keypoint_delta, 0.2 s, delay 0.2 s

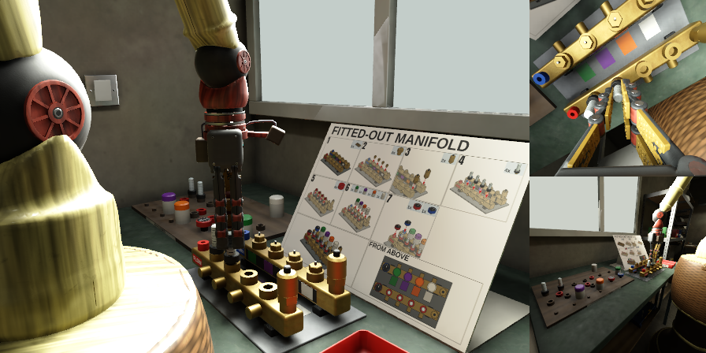R -64 253 675, 0 100 0, 4 0 -100, 12. Base. Camera 1215, -1 22 97, 100 3 0

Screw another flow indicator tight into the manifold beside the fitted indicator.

R499500500524499484477499516 B500500500
